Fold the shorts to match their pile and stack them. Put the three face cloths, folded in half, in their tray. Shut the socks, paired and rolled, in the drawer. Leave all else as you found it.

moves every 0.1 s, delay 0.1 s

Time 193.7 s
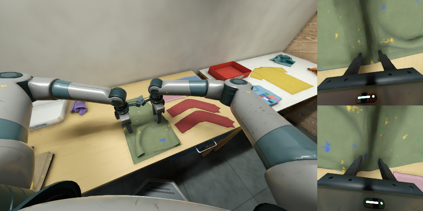C548 R497651355500600500462500592056e579573334 L454651337500600500537500407056e374560323 E505548

L500502499
hold
R501502499500500500494 L500502499500500500493
hold
hold
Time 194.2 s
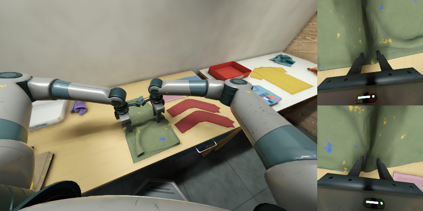C548 R497651355500600500462500592050e579573334 L454651337500600500537500407050e374560323 E505548

hold
R501502499500500500493 L501501499500500501493
hold
L501502499
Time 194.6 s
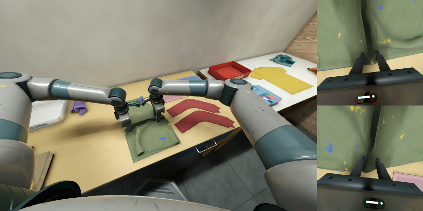C548 R497651355500600500462500592044e579573334 L454651337500600500537500407043e374560323 E505548

R501503499
R501502499500500500493 L500502499500500500494
hold
hold
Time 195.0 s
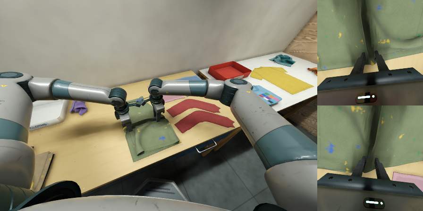C548 R497651355500600500462500592037e579573334 L454651337500600500537500407038e374560323 E505548

hold
R501503499500500500493 L500502499500500500493
hold
R501502499
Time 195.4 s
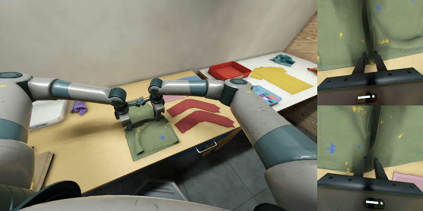C548 R497651355500600500462500592031e579573334 L454651337500600500537500407031e374560323 E505548

hold
R501502499500500500493 L500502499499500501493
hold
hold
